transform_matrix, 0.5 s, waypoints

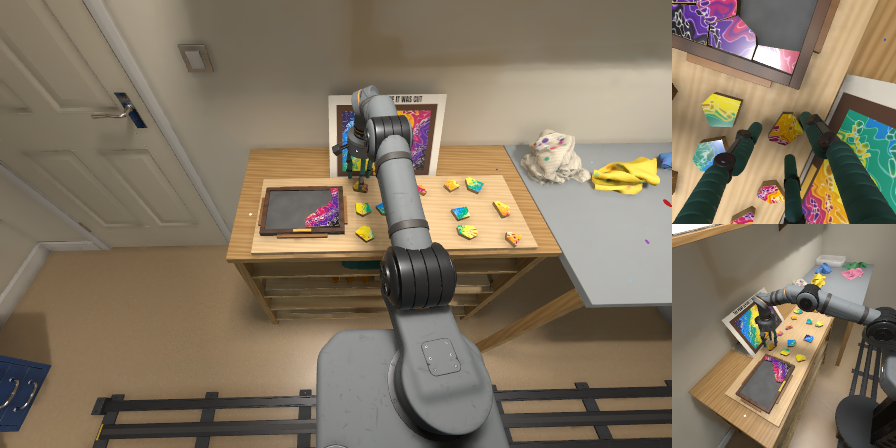R 729 62 78, 2 0 -100, 49 87 1, 59. Base. Camera 12 166 814, 58 -2 -82, -3 -100 0
matrix: -0.872 0.489 0.016 0.729 0.489 0.872 0.000 0.062 -0.014 0.008 -1.000 0.078; gripper: 0.059
base: 0.000 0.000 0.000

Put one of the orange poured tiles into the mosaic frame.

matrix: -0.880 0.474 0.026 0.739 0.474 0.880 0.000 0.054 -0.022 0.012 -1.000 0.068
